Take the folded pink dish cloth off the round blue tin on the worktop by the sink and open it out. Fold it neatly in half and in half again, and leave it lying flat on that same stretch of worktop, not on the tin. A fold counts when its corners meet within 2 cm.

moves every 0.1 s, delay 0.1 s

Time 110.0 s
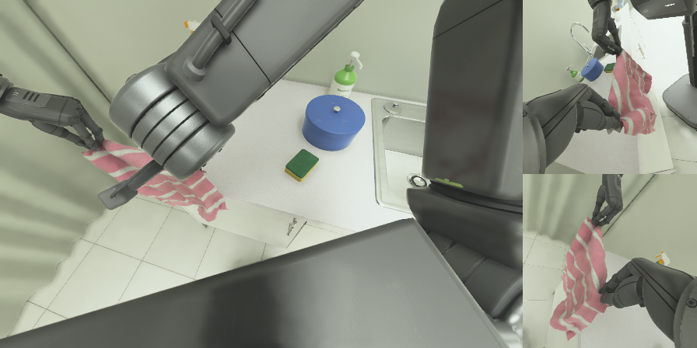C559 R463566296498600503437496577000t511531606i519540605m505542606r492536547l482535542e542492307 L413566310504600500403504475000t512468606i520458606m506457607r491464547l482465543e374524234

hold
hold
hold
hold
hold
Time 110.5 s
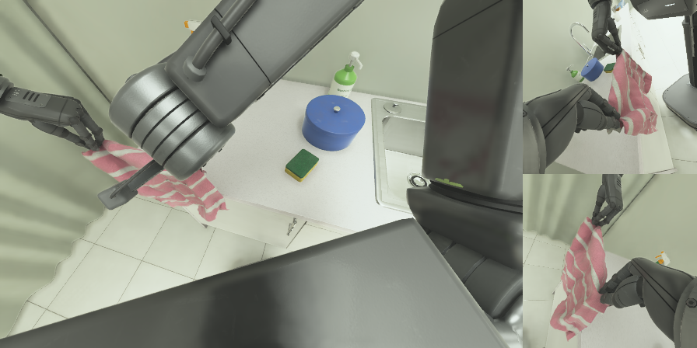C559 R463566296498600503437496577000t511531606i519540605m505542606r492536547l482535542e542492307 L413566310504600500403504475000t512468606i520458606m506457607r491464547l482465543e374524234

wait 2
R506507510500501500500 L505509507e500504509
R510516521500503500500 L509518516500499500500e502505519
R515525532500504500500 L514528525e504507528
R517530538500505500500 L516532531500498500500e505511532
R518532540500506500500 L517534532e507511534
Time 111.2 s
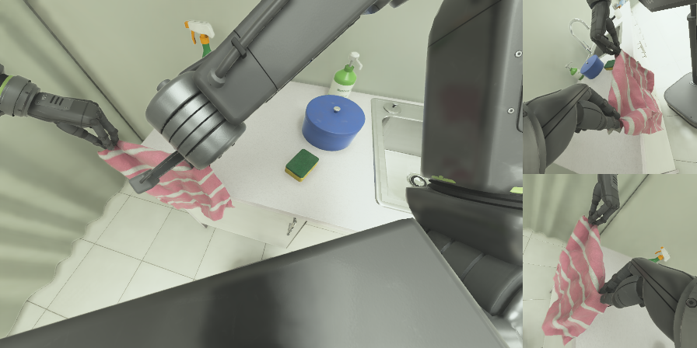C559 R466572304498600503439497579000t511531606i519540605m505542606r492536547l482535542e544495310 L415573316504600500403504475000t512468606i520458606m506457607r491464547l482465543e375526240

R518532540500506500500 L517534531
R518531539500506500500 L517534530501499500500
R518531540500506500500 L517533531
R518529542501506500500 L517532532501498500500
R518527543501506500500e513521512 L517530533e515518535
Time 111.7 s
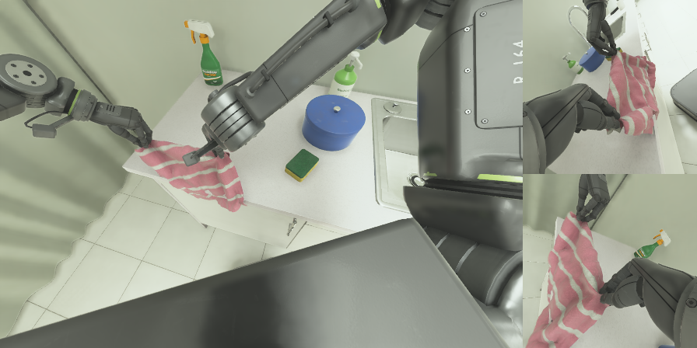C559 R473585321498600502446497584000t511531606i519540605m505542606r492536547l482535542e551505317 L422587330504600500404504473000t512468606i520458606m506457607r491464547l482465543e378530254

R516522543e513517509 L516526532502498501500
R515518542e513514506 L515521530503498501500
R513514542 L514517528504497501500
R513510542e517519506 L514514528505497501500
R512508543500499500500e518523507 L514511528505497501500
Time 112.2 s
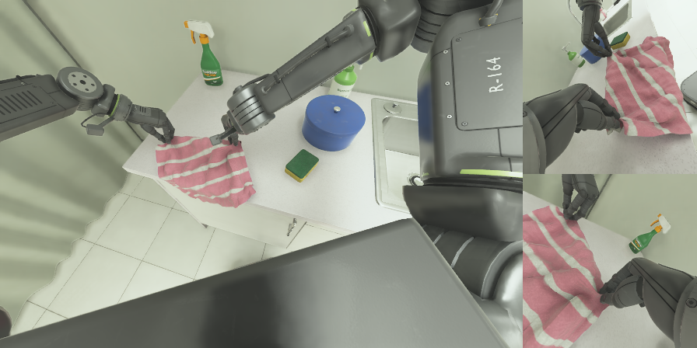C559 R479595340499600502450497586000t512531606i519540605m505542606r492536547l482535542e557512321 L428598343503600502405504470000t512468606i520458606m506457607r491464547l482465543e385536267

R512507544e516523507 L514510528504498502500
R511506545e515523506 L514510528504498502500
R511506544501499500500e510523506 L514510528504498501500
R511506544e505519505 L513510528504497501500
R511506543501499501500 L513509527504497501500
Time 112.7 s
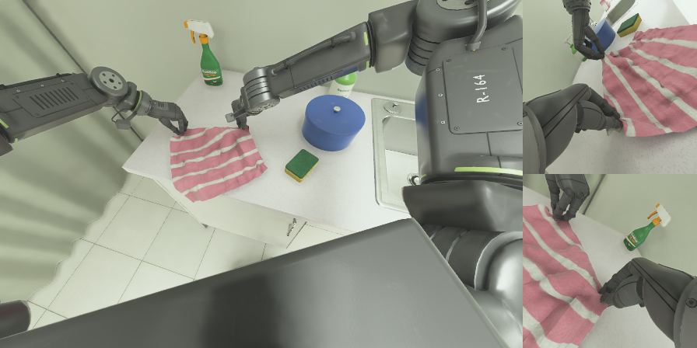C559 R483598359499600502449498586000t512531606i519540605m505542606r492536547l482535542e563522323 L433603356501600508405504468000t512468606i520458606m506457607r491464547l482465543e392540277

R511505543501499501500e501518505 L513509527504497501500
R511506543e501521505 L513510527504498501500
R511506544501499500500e495520506 L513510528504498501500
R512506544501499500500e492516505 L513510527504498501500
R510505539 L512508524504498501500
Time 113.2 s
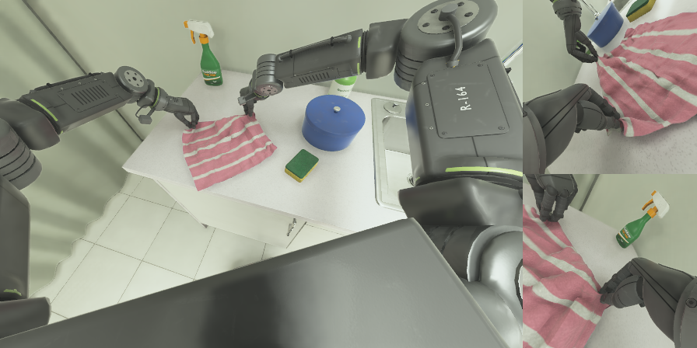C559 R487601378498600502447497585000t512531606i519540605m505542606r492536547l482535542e564529325 L438607368499599513407504464000t512468606i520458606m506457607r491464547l482465543e402545285

R508504531501499500500 L510506519503498501500
R505502519 L506504511
hold
L501499500
hold
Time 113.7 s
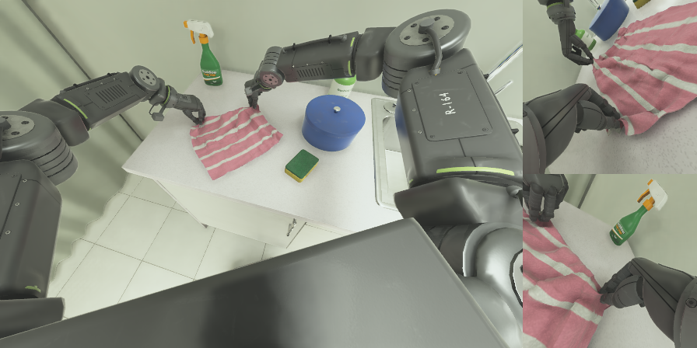C559 R490603389498600503446497584000t511531606i519540605m505542606r492536547l482535542e561533326 L441610375498599515407504463000t512468606i520458606m506457607r491464547l482465543e410549290

hold
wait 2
R499499498 L499500498
hold
R499499497
hold
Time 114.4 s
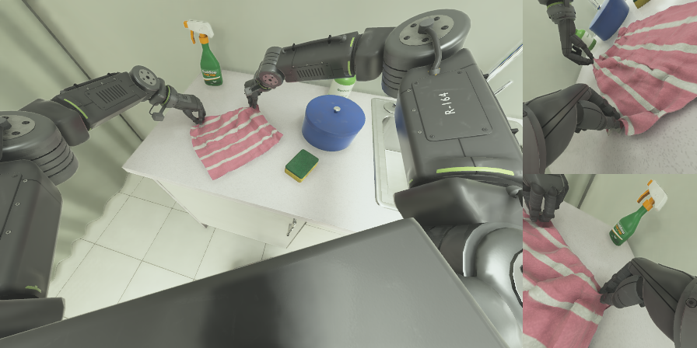C559 R490602389498600503446497584000t511531606i519540605m505542606r492536547l482535542e561533326 L441610375498599516407504463000t512468606i520458606m506457607r491464547l482465543e410549291

hold
hold
R499503497
R498506494
R497509492t502510497i500500499m500499498r500500501l500500501
R497509492t501496499i501512502m500511500r500500503l501499503
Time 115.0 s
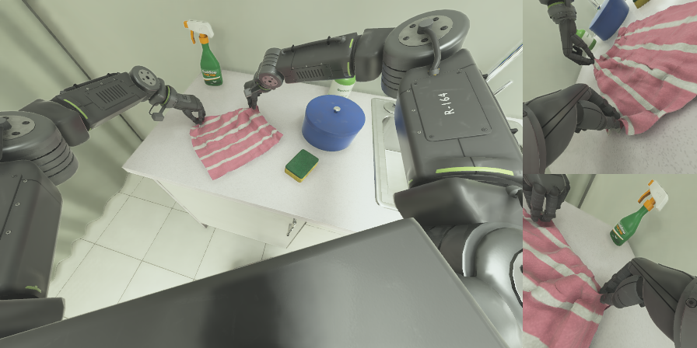C559 R490603388498600503446497584000t511531606i519540605m505542606r492536547l482535542e561534326 L441610375498599516407504463000t512468606i520458606m506457607r491464547l482465543e410549291

R498506494t501486499i502519501m500515499r500498506l501498506
Rt501484499i501519500m500518499r500498504l500498504
Ri500516498m500513499r500499503l500499502
R500497498t500494500i499509499m500507500r500500502l500500501
R500486497i499504500l500500501
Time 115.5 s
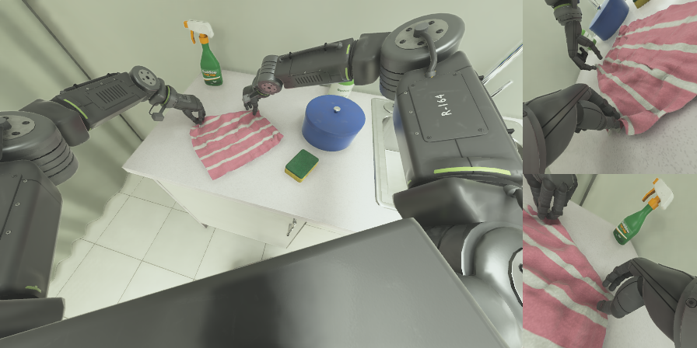C559 R489606387498600503446497584029t512518604i521558605m505560605r492534552l482533547e561535327 L441610375498599516407504463000t512468606i520458606m506457607r491464547l482465543e410549291

R498476493500501500500r500500502
R492475479499505500500l500500501e499482497
R484482464499511500500t500501500l500500501e493479497
R478492450499515500500r500499501
R475498444499517500500l500500501
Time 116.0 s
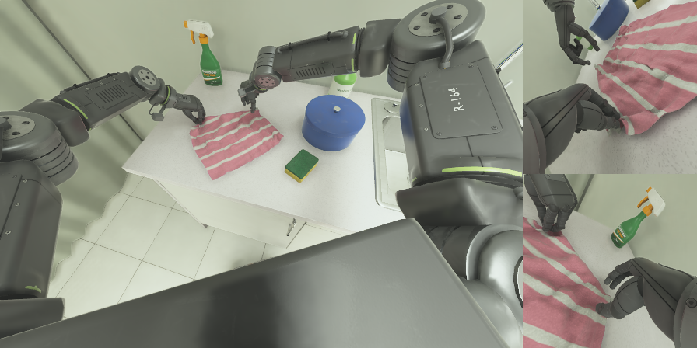C559 R486599381498600502451497587034t513516605i520562605m505562605r492534555l482533549e561529325 L441610375498599516407504463000t512468606i520458606m506457607r491464547l482465543e410549291

R475502442499517500500
R475504442499518500500l501500501e470493501
R475504442499518499500
R474504442499518499500
R474503441498517499500e453492496
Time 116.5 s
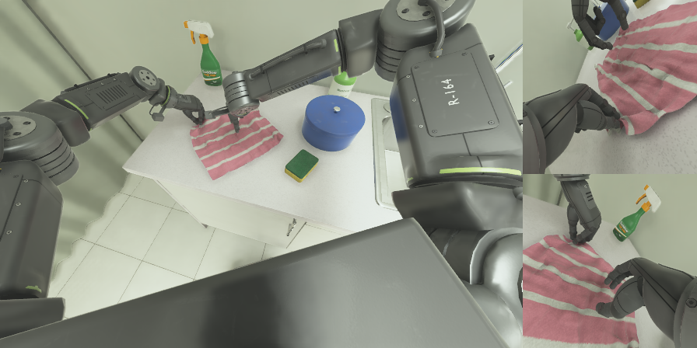C559 R476600357499600502475498597033t513517605i520562605m505562605r492533555l482533550e552525325 L441610375498599516407504463000t512468606i520458606m506457607r491464547l482465543e410549291

R475504442498517500500e449488492
R476505444498518500500e443484486
R478509448499517500500e442484482
R484516462499512500500e453494485
R491521477e468504491
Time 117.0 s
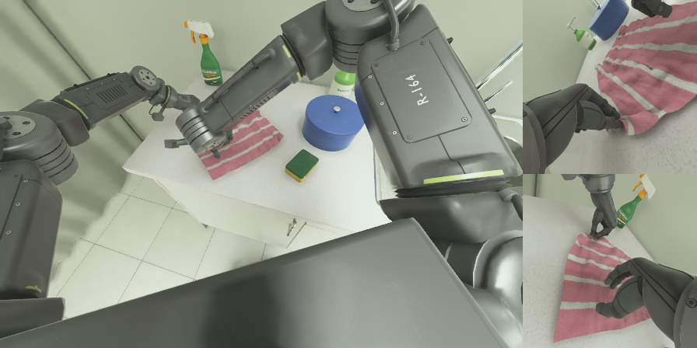C559 R466602333499600500501500600033t513517605i520562605m505562605r492533555l482533550e530519321 L441610375498599516407504463000t512468606i520458606m506457607r491464547l482465543e410549291

R497518490499502500500e485510498
R500510496
hold
hold
hold
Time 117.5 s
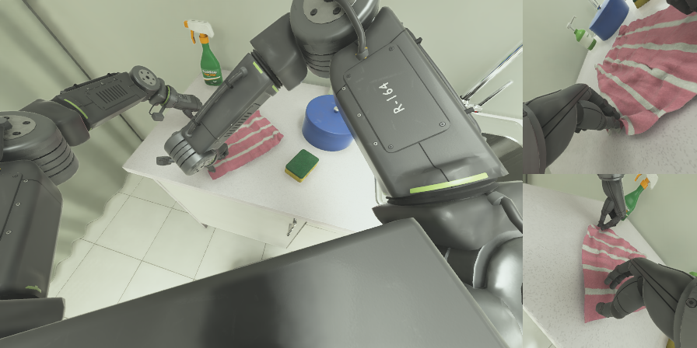C559 R463608327500600500506500600033t513517605i520562605m505562605r492533555l482533550e522520319 L441610375498599516407504463000t512468606i520458606m506457607r491464547l482465543e410549291

R501502499500501500500
R501505499
R502508499500502500500
R502508498500502500500e499513504
R502508498500502500500
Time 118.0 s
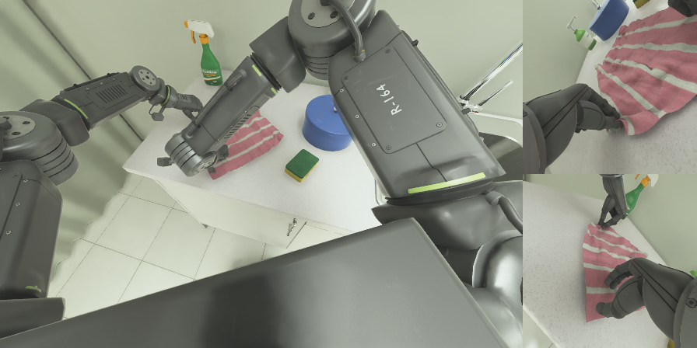C559 R463609327500600499507501600033t513517605i520562605m505562605r492533555l482533550e521521319 L441610375498599516407504463000t512468606i520458606m506457607r491464547l482465543e410549291

R501508498500502500500
R501507499e500511503
R501505499e502512504
R501503499
R501502499
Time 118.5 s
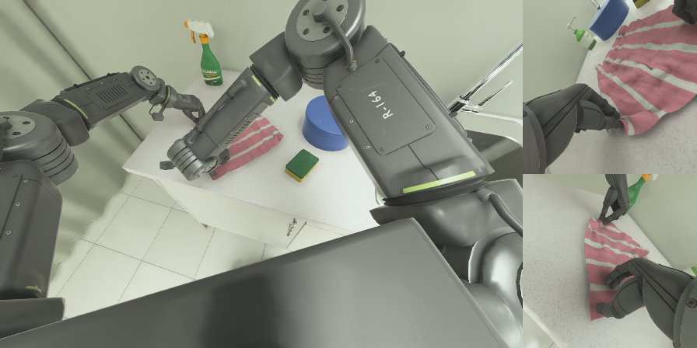C559 R463613327500600499510501600033t513517605i520562605m505562605r492533555l482533550e521526321 L441610375498599516407504463000t512468606i520458606m506457607r491464547l482465543e411549291

hold
R501501499
hold
hold
L502499495
R501501499t500503500i500497500m500497500 L504498491
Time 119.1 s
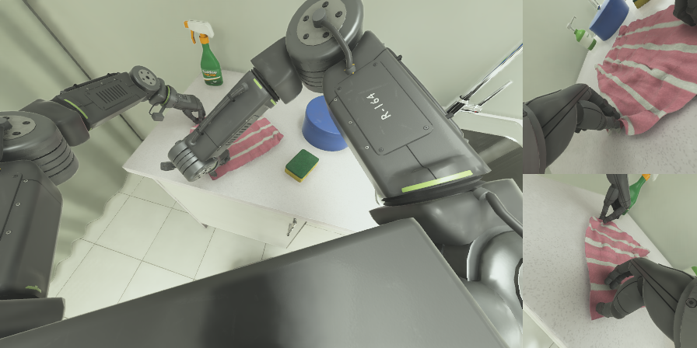C559 R463613327500600499510501600033t512517605i520562605m505562605r492533555l482533550e522527321 L441610375498599516407504463000t512468606i520458606m506457607r491464547l482465543e410549291

Rt500506500i500495500m500495500 L504498487
L504498486
Rt500505500i500495500m500495500 L504498486
Rt500505500i500495500m500495500 L505499487
Rt500505500i500495500m500495500 L504499491
